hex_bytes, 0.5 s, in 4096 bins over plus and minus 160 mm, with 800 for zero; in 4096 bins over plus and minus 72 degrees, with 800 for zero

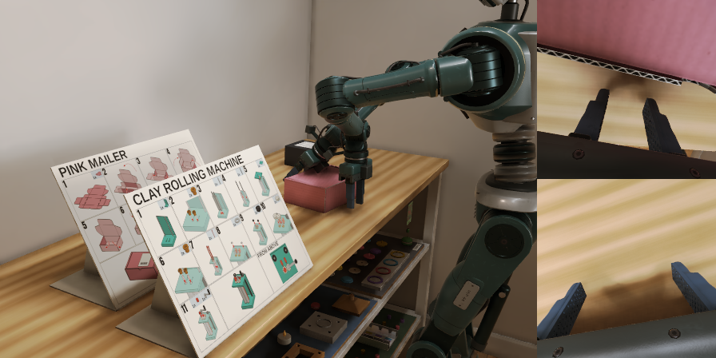R 102 523 1727, -53 74 43, 63 -1 78, 100. L 259 542 1539, 4 100 -3, 63 0 78, 40. Base. Camera 570, 0 30 96, 100 -2 0

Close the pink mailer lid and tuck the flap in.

86382375180272A81F1EA7357A57717FF8017E3BE1800800800
